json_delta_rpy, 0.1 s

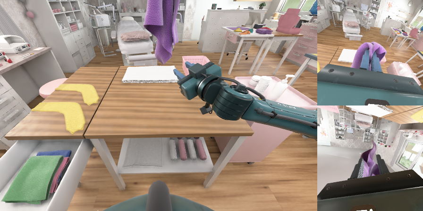R 521 -80 1100, 93 36 -4, -35 85 -40, 36. L 586 -21 1372, 96 -11 -26, -11 -99 2, 7. Base. Head 0 40. Camera 114 0 1280, 77 0 -64, 0 -100 0

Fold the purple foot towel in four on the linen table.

{"right": {"position": {"x": 2.2, "y": 0.4, "z": 6.4}, "rotation": {"roll": 3.0, "pitch": -0.9, "yaw": -0.7}}, "left": {"position": {"x": 0.4, "y": -0.2, "z": -0.2}, "rotation": {"roll": 0.0, "pitch": 0.1, "yaw": 0.6}, "grip": 0.06}}
